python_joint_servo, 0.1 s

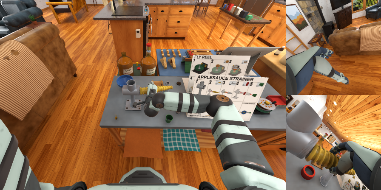R joints 83 20 84 103 58 88 -18, 593 -43 181, 67 1 -74, 73 -18 66, 36, tips -8 15 101, 21 61 105, 6 66 107, -8 36 47. L joints 166 -15 -31 81 55 -63 55, 407 445 571, 40 28 -87, 57 -82 0, 81, tips 13 10 103, 18 -89 104, 3 -89 105, -11 -90 102. Torso joints 751. Base. Head 0 50. Camera 132 0 679, 64 0 -77, 0 -100 0
right.servo_j([1.441, 0.350, 1.465, 1.803, 1.004, 1.529, -0.320])
right.gripper.move(0.036)
right.move_thumb(-0.008, 0.015, 0.101)
right.move_index(0.021, 0.061, 0.105)
right.move_middle(0.006, 0.066, 0.107)
right.move_ring(-0.008, 0.036, 0.047)
left.servo_j([2.894, -0.258, -0.534, 1.418, 0.953, -1.098, 0.961])
left.gripper.move(0.081)
left.move_thumb(0.013, 0.010, 0.103)
left.move_index(0.018, -0.089, 0.104)
left.move_middle(0.003, -0.089, 0.105)
left.move_ring(-0.011, -0.090, 0.102)
torso.move(0.751)
base.move(0.000, 0.000, 0.000)
head.move(0.000, 0.872)

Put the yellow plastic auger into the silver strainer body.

right.servo_j([1.439, 0.351, 1.468, 1.804, 1.005, 1.531, -0.323])
right.gripper.move(0.021)
right.move_thumb(0.007, 0.049, 0.092)
right.move_index(0.018, 0.047, 0.101)
right.move_middle(0.005, 0.045, 0.099)
left.servo_j([2.895, -0.258, -0.534, 1.420, 0.953, -1.097, 0.962])
